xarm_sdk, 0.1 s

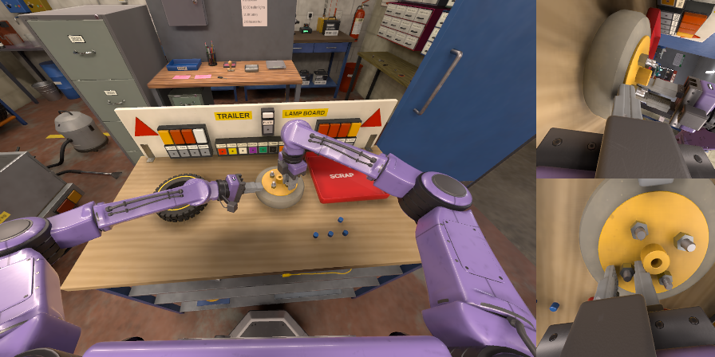R 549 -84 74, -1 0 -100, 88 48 0, 25. L 538 27 67, 38 -85 -36, 14 -33 93, 0. Base. Head -1 48. Camera 125 -1 569, 67 -1 -74, -1 -100 0
right.set_servo_cartesian([548.6, -83.7, 73.5, -179.8, -0.3, 118.7])
right.set_gripper_position(225)
left.set_servo_cartesian([538.5, 27.1, 66.7, 111.2, -0.4, 23.9])
left.set_gripper_position(0)
base.move(0.0, 0.0, 0.0)
head.move(-0.8, 48.1)

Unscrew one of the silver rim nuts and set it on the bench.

right.set_servo_cartesian([548.8, -86.6, 72.9, -180.0, 0.0, 82.2])
right.set_gripper_position(281)
left.set_servo_cartesian([537.9, 27.0, 60.5, 112.1, -0.2, 23.6])
